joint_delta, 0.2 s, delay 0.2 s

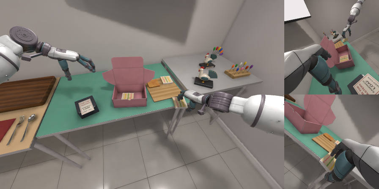R joints 55 80 -58 121 27 -32 52, 625 -365 57, 23 4 -97, 93 28 24, 72, tips 21 12 153, 30 104 155, 6 104 154. L joints 96 55 -64 85 116 -70 -54, 774 272 268, 4 -17 -98, -23 96 -18, 119, tips 21 14 152, 30 -130 154, 6 -130 154. Torso joints 472. Base. Head -8 46. Camera 200 -11 634, 69 -10 -72, -14 -99 0

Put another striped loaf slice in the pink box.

R320486590522047469887501t500501500i500501500m500501500 B500500500 E500500
